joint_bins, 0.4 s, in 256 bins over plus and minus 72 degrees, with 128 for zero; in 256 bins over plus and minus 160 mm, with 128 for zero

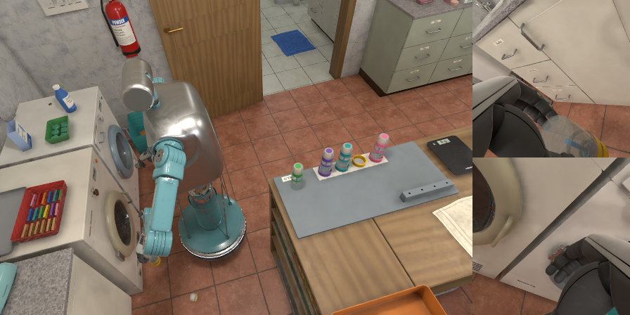R joints 14 53 -79 101 -23 -61 118, 272 -308 630, 0 0 -100, 92 -38 0, 60, tips 15 9 124, 21 84 126, 4 84 125. L joints 58 64 -114 126 7 -85 137, 304 344 756, -1 1 -100, -69 -72 0, 44, tips 15 -17 124, 21 -76 125, 4 -75 126. Torso joints 322. Base. Camera -48 1020 2063, -12 -63 -76, -95 29 -9

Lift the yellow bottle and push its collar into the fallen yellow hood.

128 128 128 128 128 128 128 159 128 128 128 128 128 128 128 128 128 107 118 126 105 121 133 156 76 128 128 128 128 128 128 128 128 128 128 128 128 128
